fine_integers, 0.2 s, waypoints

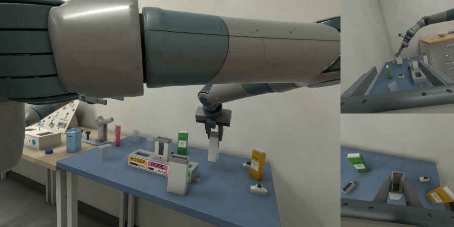R 732 -377 926, 69 -3 -72, -3 -100 0, 36. L 702 146 1040, 3 -100 -9, -99 -2 -10, 128. Base. Camera -88 -473 1130, 92 35 -14, 37 -93 7
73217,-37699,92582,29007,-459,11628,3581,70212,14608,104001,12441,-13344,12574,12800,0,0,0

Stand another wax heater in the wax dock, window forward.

71149,-36387,94134,27685,-4500,11253,2574,70266,14641,103955,12437,-13340,12587,12800,0,-1,-2
